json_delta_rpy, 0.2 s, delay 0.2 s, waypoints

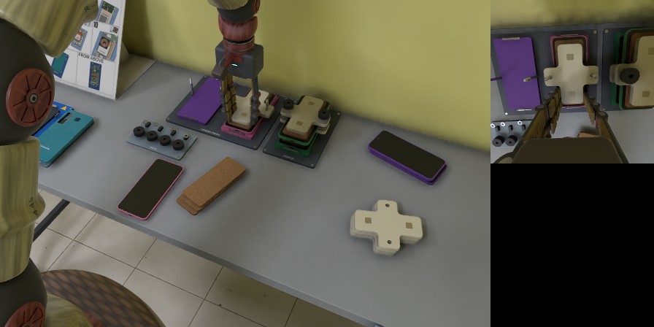R 681 129 51, 1 0 -100, 14 -99 0, 47. Base. Camera 23 -338 744, 56 39 -73, 56 -83 -2

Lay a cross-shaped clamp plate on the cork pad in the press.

{"arm": {"position": {"x": 0.1, "y": 0.1, "z": -0.1}, "rotation": {"roll": -0.2, "pitch": 0.0, "yaw": 0.5}, "grip": 0.43}, "base": {"forward": 0.8, "left": -0.4, "turn_left": 0.0}}
